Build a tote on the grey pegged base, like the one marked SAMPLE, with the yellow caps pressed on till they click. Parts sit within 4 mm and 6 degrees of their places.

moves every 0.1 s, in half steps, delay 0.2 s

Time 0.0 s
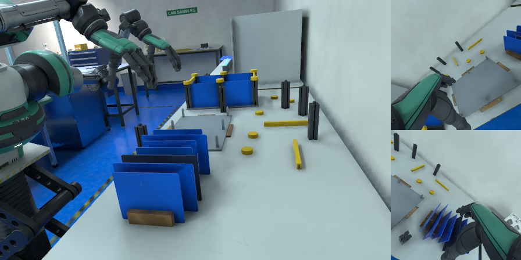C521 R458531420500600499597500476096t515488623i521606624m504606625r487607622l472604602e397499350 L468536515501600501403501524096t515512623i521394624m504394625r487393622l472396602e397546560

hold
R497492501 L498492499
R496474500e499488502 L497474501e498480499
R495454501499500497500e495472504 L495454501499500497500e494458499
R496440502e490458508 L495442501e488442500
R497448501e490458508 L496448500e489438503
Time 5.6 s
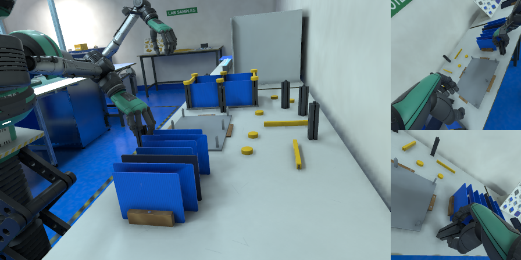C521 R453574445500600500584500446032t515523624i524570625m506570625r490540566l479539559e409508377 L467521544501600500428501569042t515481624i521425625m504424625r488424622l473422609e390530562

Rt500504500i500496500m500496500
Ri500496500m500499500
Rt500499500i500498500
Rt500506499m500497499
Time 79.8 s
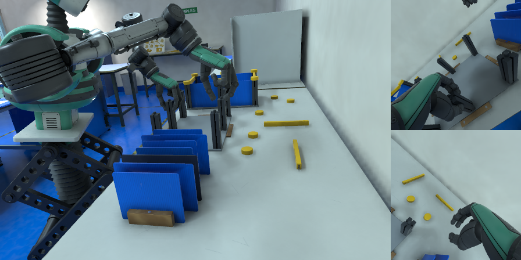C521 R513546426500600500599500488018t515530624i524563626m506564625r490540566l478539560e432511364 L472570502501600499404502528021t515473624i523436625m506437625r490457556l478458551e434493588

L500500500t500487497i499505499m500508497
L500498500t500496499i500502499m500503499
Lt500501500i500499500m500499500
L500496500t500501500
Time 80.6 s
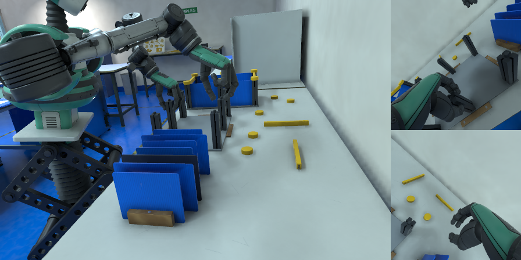C521 R513546426500600500599500488018t515530624i524563626m506564625r490540566l478539560e432511364 L472570502502600499404502528026t514475625i523434625m506435626r490457556l478458551e434493589

Lt501503500r500502506l501502505
Lt501500500r500501504l501501503
R498500499500502500500 L500496500r500503504l501501506
R488502488500510500500 L500478500r500501505l500501504
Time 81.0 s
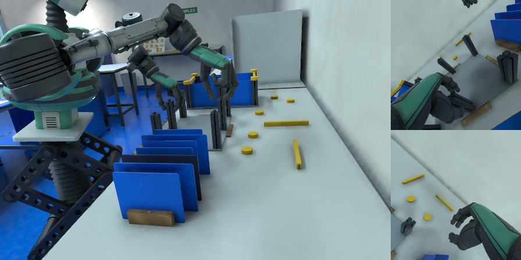C521 R513546426500600500599500488018t515530624i524563626m506564625r490540566l478539560e432511364 L472570502502600499404502528037t515479625i523428625m506427626r490459560l479460555e434493589

R477506472500524500500 L499454502l500501504
R459510452499542497500 L500420507l500500502
R444514434499560497500 L502396515501502498500r500500502e452458522
R432516422498570499500 L506406545500506500500r500500501e428478546
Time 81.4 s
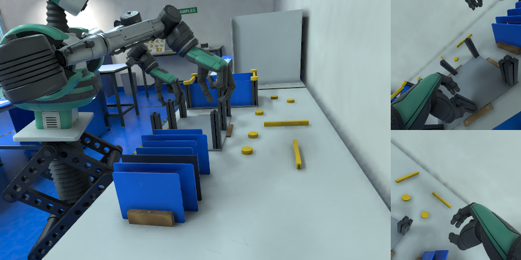C521 R509547421501600500596499472018t515530624i524563626m506564625r490540566l478539560e428511362 L472561502502600499404502528036t515479625i523428625m506427626r490460565l478461559e431490590

R430518418498574499500 L512436582502508501500t500497500i500503500m500504500e411510568
R432518419498574499500 L518466618501512503500i500501500m500502499e393548581
R432518419496574500500 L522486639500514500500t500491498i500504499m500505498r500500498l501500499e382570576
R430518418496574500500 L522496646500514500500t500499500i500501500m500501500r500499500l501500500e384578561
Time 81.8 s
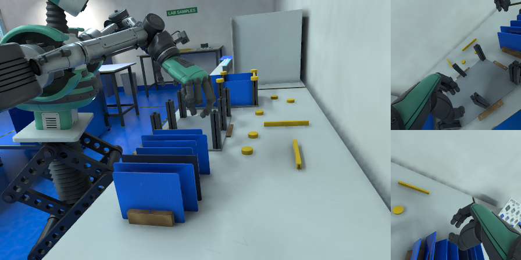C521 R495551404503600499571497429018t515530624i524563626m506564625r490540566l478539560e418513359 L474547517502600499406502534032t515477625i523430625m506429626r490460566l478461559e413491602

R433518420497572501500 L521498641502512501500t500494499i500503500m500503500r500500499e398570542
R449514437497556501500 L514496609502510501500t500501501i500500501m500500501r500500501l500500501
R464512455498540503500 L511498574502508501500t500497500i500501500m500502500
R474508466499530502500 L509498555502506501500t500491498i500505499m500505499r500500498l500500498
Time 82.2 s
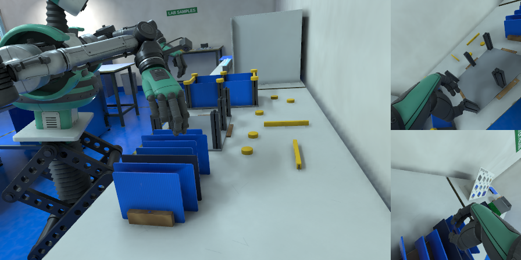C521 R483554389503600496531495405018t515530624i524563626m506564625r490540566l478539560e411514357 L478546544501600498409502541025t515472624i523432625m506432625r490460565l479461559e393504612

R476506469499528502500 L509498552502506501500t500501500i500501500m500501500r499500500l500501500
R475506471497526501500 L508498554500506500500r500500501
R467508462497534501500 L511498572500508500500l500500501
R456514445497550501500e471446501 L515498607502510501500r500500501
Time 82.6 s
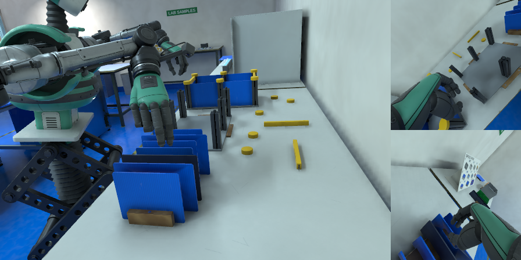C521 R477556382501600495511494401018t515530624i524563626m506564625r490540566l478539560e407513357 L479546555501600498411502545022t515470624i523434625m506434625r490460565l479461559e387508612

R454518444497550501500e473452502 L519496635502512501500
R465518458497540501500e480468502 L522498646500514500500t500501500
R480512474500522500500 L523498644500514500500
R492508490 L522500639502514501500
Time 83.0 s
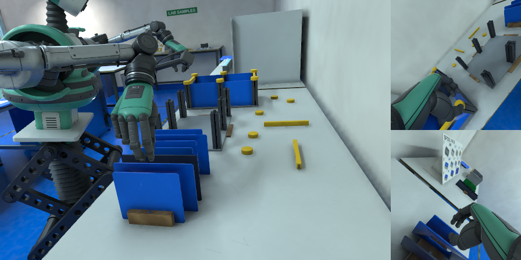C521 R469559372499600493480493402018t515530624i524563626m506564625r490540566l478539560e402504357 L483545580501600498415502552025t515473624i523433626m506433625r490460566l479461559e383511613

R499500497500502500500 L518494618503512499500
L512498584503508499500
L507498551503506499500
L504498521
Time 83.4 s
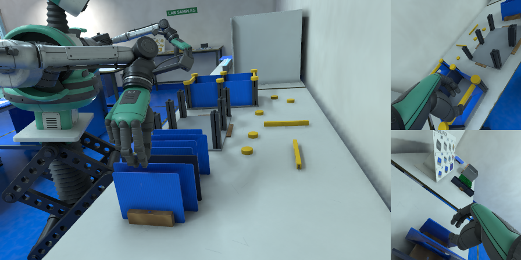C521 R468560371499600493477493403018t515530624i524563626m506564625r490540566l478539560e401504357 L486545604500600498419501559026t515474624i523433626m506433625r490460566l479461559e387510612

L501498505500500500500
hold
hold
R498508499t501502500i499497500m500499500
R498520499499498502500t501508498i499495498m500496498r500500498l500500499
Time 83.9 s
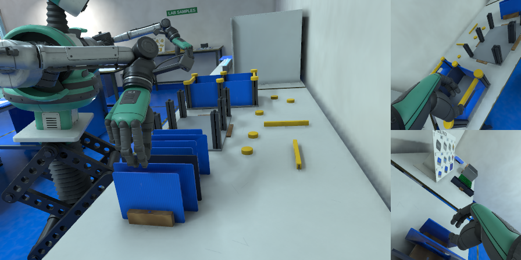C521 R468560371499600493477493403018t515530624i524563626m506564625r490540566l478539560e401504357 L487545607501600498420501560026t515474624i523433626m506433625r490460566l479461559e388509612

R498534496t501503499i500497499m500499499r500501500l501500500
R499544497t500499500i500501500m500499500r500500501
R499542497500498500500r500500501
R500532500m500500501
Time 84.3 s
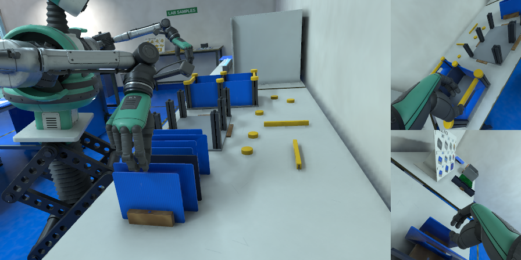C521 R468565371498600493478493403010t516535623i523559625m506561624r490540565l479539559e402504357 L487545607501600499420501560026t515474624i523433626m506433625r490460566l479461559e388509612

R500518500t500499501
hold
hold
hold
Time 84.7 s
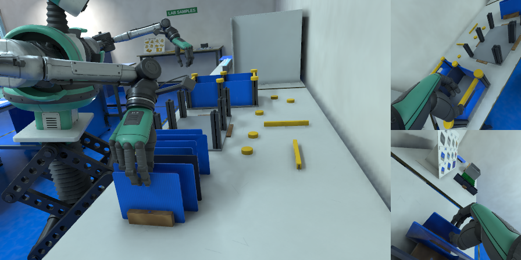C521 R468571370498600493478492403015t515532624i523562625m506562625r490540566l479539560e403505357 L487545607501600499420501560026t515474624i523433626m506433625r490460566l479461559e388509612

Rt500503500i500497500m500497500
Rt500506500i500495500m500495500
Ri500495500
Rt500505500i500495500m500495500
Rt500505500i500495500m500495500
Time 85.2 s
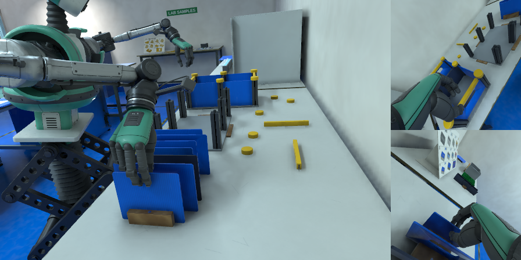C521 R468571370498600493478493403007t515536625i523558626m506558625r490540566l479539560e403505357 L487545607501600499420501560026t515474624i523433626m506433625r490460566l479461559e388509612

Rt500505500i500494500m500495500
R497498501t500503500i500497500m500499500
R499490502t500506498i499498499m500499499r500500499l500500499
R500480500t501510496i499497498m500497498r500500497l500500497
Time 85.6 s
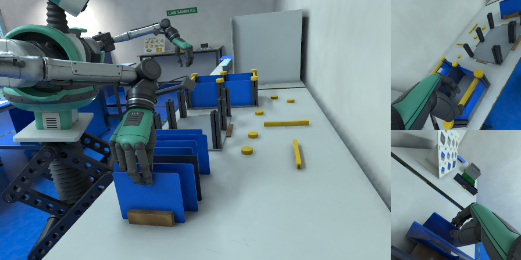C521 R468570370498600493478493403000t515538625i524554626m506554626r490540566l479539560e403504357 L487545607501600499420501560026t515474624i523433626m506433625r490460566l479461559e388509612

R500460500
R500438500t501510497i499493498m499494498r500500497
R500408500r500500497l501500497e485476502
R498386499e487444511
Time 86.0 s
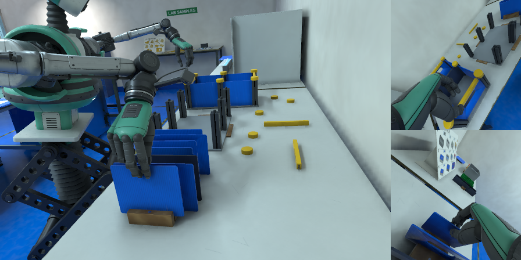C521 R468563371498600493479493403000t515540624i524554626m507554625r490540563l479539557e401503357 L487545607501600499420501560026t515474624i523433626m506433625r490460566l479461559e388509612

R499372502r500500497e486416520
R504372512500496500500i499495498r500500497l500500498e490406529
R517392538500484500500e508422530
R531420565499472502500e523428532 L500500500
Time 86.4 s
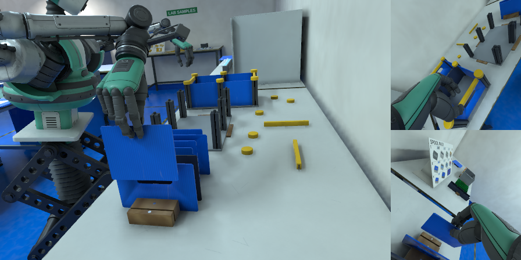C521 R468539371498600493479493403000t515539625i524553626m506553626r491540560l479539554e399489361 L487545607501600499420501560026t515474624i523433626m506433625r490460566l479461559e388509612

R546452595501458503500r500501498l500501498e537414548
R557476618501448503500e541394569
R561486632501442503500e548404575
R560488636501442503500r499501499l500501499e560442559
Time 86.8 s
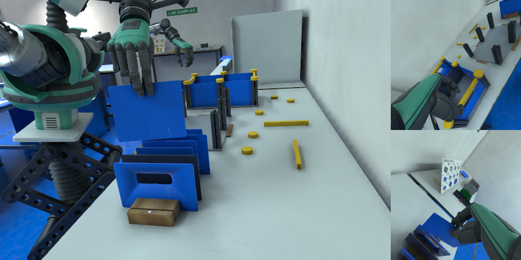C521 R476527388498600492505492400000t515539625i524553626m506553626r491540557l479540552e405471371 L487545607501600499420501560026t515474624i523433626m506433625r490460566l479461559e388509612

R560488634502442501500e565468548
R562490630503442502500e570484539
R562490630502442501500r500502499l500501500e576496536
R562492630502442501500e582508535
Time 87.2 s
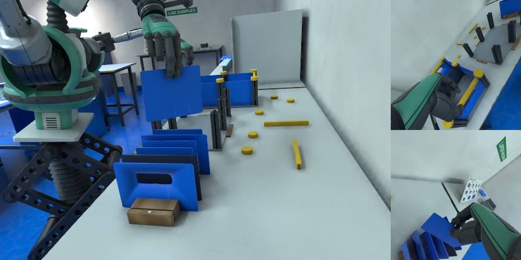C521 R488525416499600491544492411000t515539625i524553626m506553626r490541557l478541551e419461383 L487545607501600499420501560026t515474624i523433626m506433625r490460566l479461559e388509612

R560494629502442501500e585520533
R560496629502442501500e586526535
R560496629500442500500e586534540
R560498629500442500500e585542544
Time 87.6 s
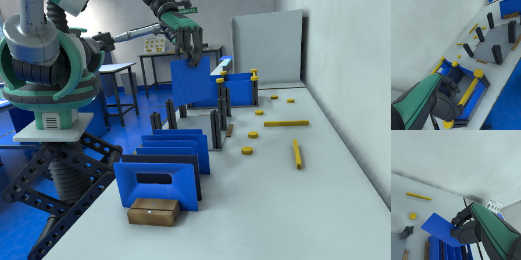C521 R500523442500600490576493435000t515539625i524553626m506553626r490543556l478542551e436464391 L487545607501600499420501560026t515474624i523433626m506433625r490460566l479461559e388509612

R559502624501444498500e580548546
R556508613501450498500e566542546
R541526583501462498500e555548533
R527544551501476498500e545554515
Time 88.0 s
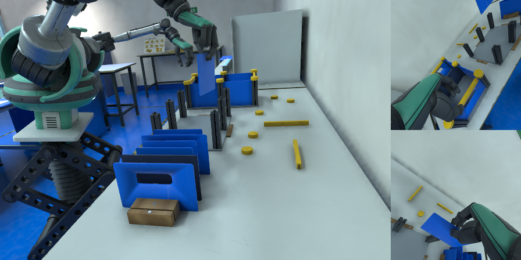C521 R512524468503599490595494468000t515539625i524553626m506553626r490543556l478542551e453472402 L487545607501600499420501560026t515474624i523433626m506433625r490460566l479461559e388509612

R515546521502488497500e529546501
R507536504e514526497
R501518498e505512496
R499506497
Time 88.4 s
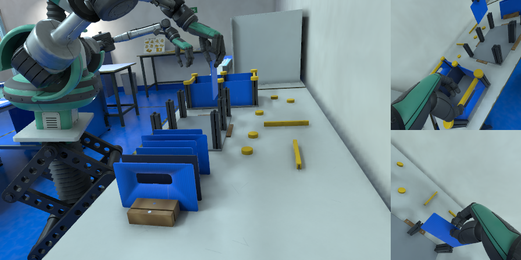C521 R515533475504599490598494479000t515539625i524553626m506553626r490543556l478542551e459481404 L487545607500600499420501560026t515474624i523433626m506433625r490460566l479461559e388509612

hold
hold
hold
R505502496498506499500e508512502
R508504491497510501500e511518504
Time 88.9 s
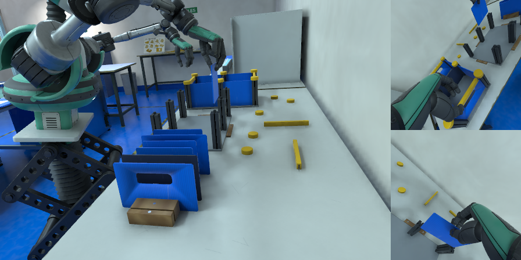C521 R515534475505599491598493479000t515539625i524553626m506553626r490543556l478542551e459481404 L487545607501600499420501560026t515474624i523433626m506433625r490460566l479461559e388509612

R507504492497508501500e509512505
Re505508503
hold
hold
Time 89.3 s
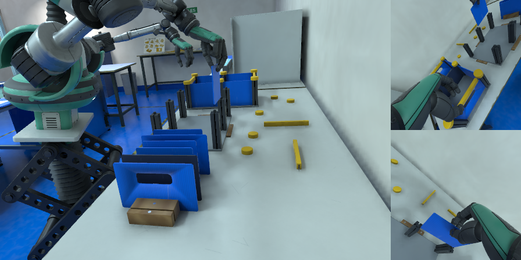C521 R517535473504599489596493475000t515539625i524553626m506553626r490543556l478542551e461484404 L487545607500600499420501560026t515474624i523433626m506433625r490460566l479461559e388509612

hold
hold
R501500498
R500502500
R500504500
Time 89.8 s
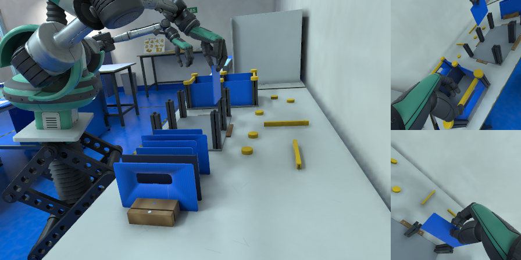C521 R517535473504599489596493475000t515539625i524553626m506553626r490543556l478542551e461484404 L487545607501600499420501560026t515474624i523433626m506433625r490460566l479461559e388509612

R500506500
R500508500
R500508500
R500510500
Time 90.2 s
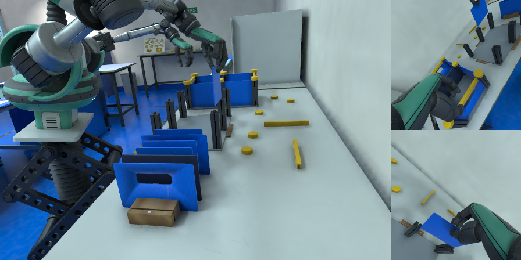C521 R517536473504599489596493475000t515539625i524553626m506553626r490543556l478542551e461484404 L487545607501600499420501560026t515474624i523433626m506433625r490460566l479461559e388509612

R500510500
R498512499
R500510500
R501506503e506512501
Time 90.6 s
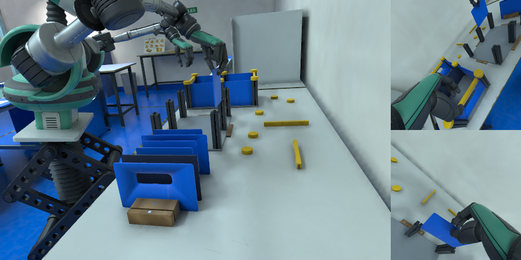C521 R517538473504599489597493475000t515539625i524553626m506553626r490543556l478542551e462485404 L487545607501600499420501560026t515474624i523433626m506433625r490460566l479461559e388509612

R501502505501500498500e507516500
R500504500505500499500
R497506493508500498500
R496508488511500497500
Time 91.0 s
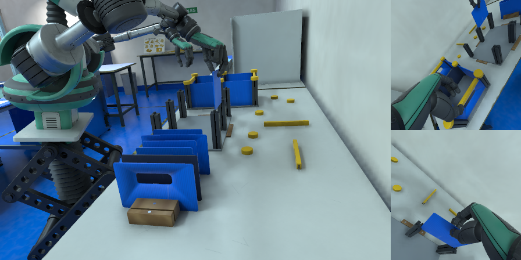C521 R517539474505599490596493475000t515539625i524553626m506553626r490543556l478542551e462487404 L487545607501600499420501560026t515474624i523433626m506433625r490460566l479461559e388509612

R495508485509500496500e488500474
R496506491e489496479
R498502496503500499500e494494494
Re498498496
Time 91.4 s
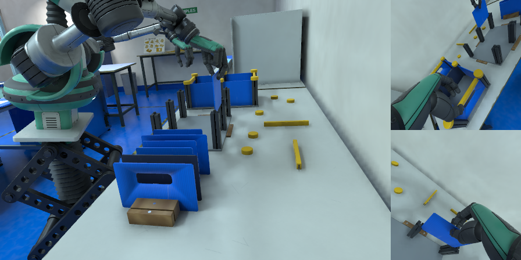C521 R516541472507600496596492474000t515539625i524553626m506553626r490543556l478542551e461488399 L487545607500600499420501560026t515474624i523433626m506433625r490460566l479461559e388509612

hold
R500500500
R501514498
R501530498
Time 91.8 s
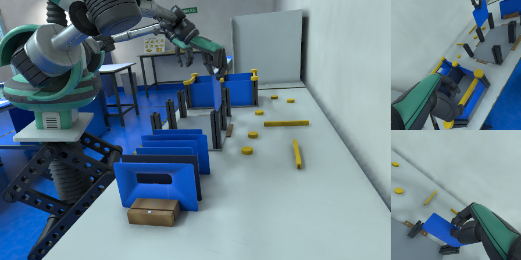C521 R516541472507600497596493474000t515539625i524553626m506553626r490543556l478542551e460487399 L487545607501600499420501560026t515474624i523433626m506433625r490460566l479461559e388509612

R500550500502500501500
R500562500
R500574500e507510504
R500578500
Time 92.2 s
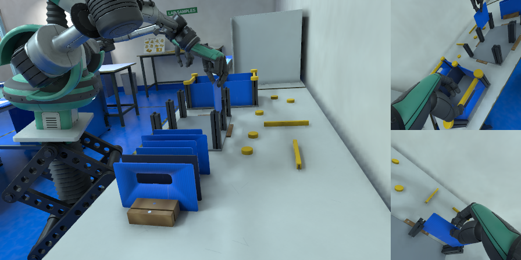C521 R516550472506600497596493474000t515539625i524553626m506553626r490543556l478542551e462490399 L487545607501600499420501560026t515474624i523433626m506433625r490460566l479461559e388509612

R500574500
R500564500
R498546499
R500526500t502511496i498494498m500495497
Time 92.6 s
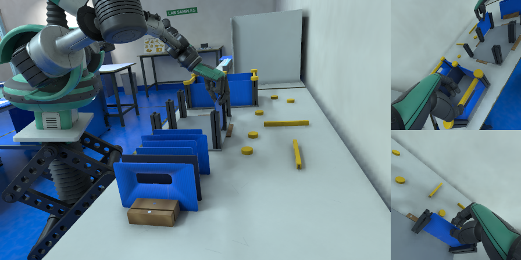C521 R516565472506600497596493474000t515539625i524553626m506553626r490543556l478542551e464493402 L487545607501600499420501560026t515474624i523433626m506433625r490460566l479461559e388509612

R498512499
hold
hold
hold
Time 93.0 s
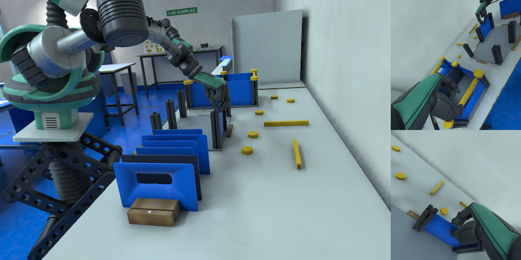C521 R516569472507600497596493474000t515540625i524553626m506553625r490543556l478542551e464494402 L486545607501600499420501560026t515474624i523433626m506433625r490460566l479461559e388509612

R500502500t502508498i499496499m500497499
R500500500t501503499i500499499m500499499
R500498500t500499500i500501500m500501500e501504498
Rt500499500i500501500m500501500e500506496
R500498500t500498500i500502500m500502500
Rt500498500i500503500m500503500
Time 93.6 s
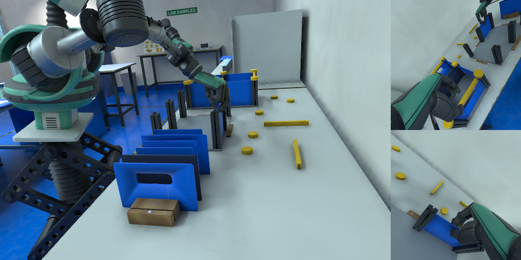C521 R516569472506600497596493474001t515538625i524554626m506554625r490543556l478542551e464495402 L487545607501600499420501560026t515474624i523433626m506433625r490460566l479461559e388509612

Rt500494500i500507500m500506500r500499501l500499501
Ri500507500m500506500r500499502l500500503
Rr500498506l501498505
Rr500499504l500499503
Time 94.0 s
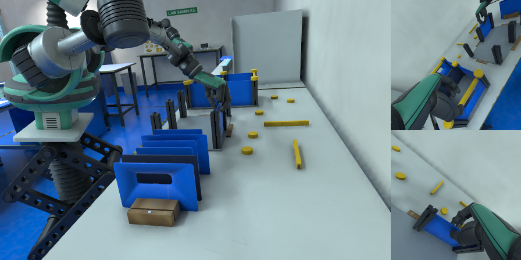C521 R516568472506600497596493474010t515534625i524558626m506559625r490542556l478541551e464495402 L487545607501600499420501560026t515474624i523433626m506433625r490460566l479461559e388509612

R500492500r500497504l501498505
R500474500r500498503
R500450500r500499503l501499503
R498424499r500500502l500500502e486472492
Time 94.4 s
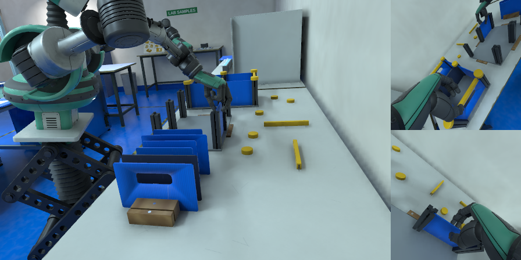C521 R516567472506600497596493474016t515532625i524562626m506562625r490540562l478539557e464494402 L487545607501600499420501560026t515474624i523433626m506433625r490460566l479461559e388509612

R498406499e483468490
R498398499r500501502e482466491
R500408500e484470495
R500424500
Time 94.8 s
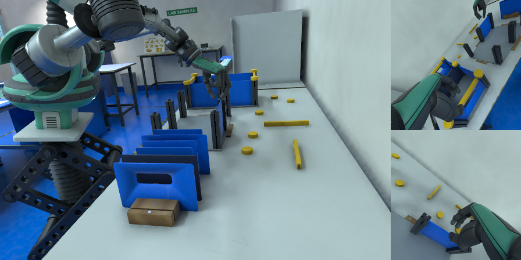C521 R516552472507600498596493474016t515532625i524562626m506562625r490539564l478539559e461487400 L487545607501600499420501560026t515474624i523433626m506433625r490460566l479461559e388509612

R500450500
R500474500
hold
hold
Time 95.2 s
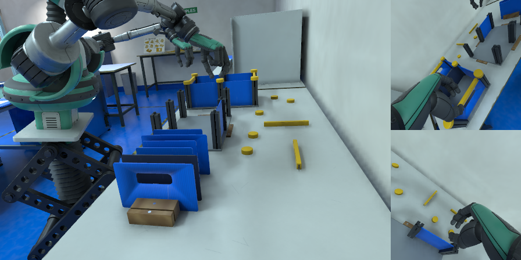C521 R516538472506600498596493474016t515532625i524562626m506562625r490540566l478539560e459483399 L487545607501600499420501560026t515474624i523433626m506433625r490460566l479461559e388509612

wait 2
R498502499
R495504497502502504500
R492506493506504506500
R490508489507506509500e492494490
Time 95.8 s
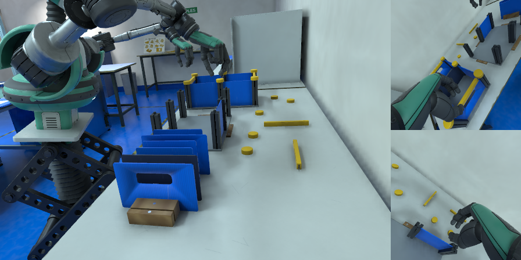C521 R516538472506600498596493474016t515532625i524562626m506562625r490540566l478539560e458483399 L487545607501600499420501560026t515474624i523433626m506433625r490460566l479461559e388509612

R487512487509508512500e487486490
R481514484512512514500e486486489
R478516482513514517500e483486485
R475516480516516519500e480484483
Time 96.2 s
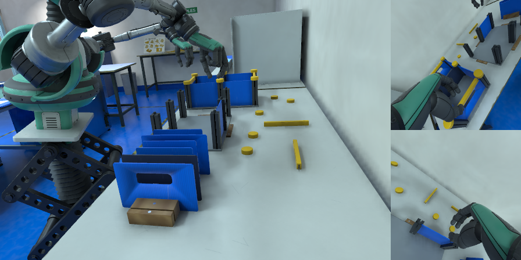C521 R514540470499600503595502469016t515532625i524562626m506562625r490540566l478539560e456482397 L487545607501600499420501560026t515474624i523433626m506433625r490460566l479461559e388509612

R473514479519520523500e477484479
R468514479524524526500e476486478
R465514481527528528500e472486476
R464510483532534528500e469486474
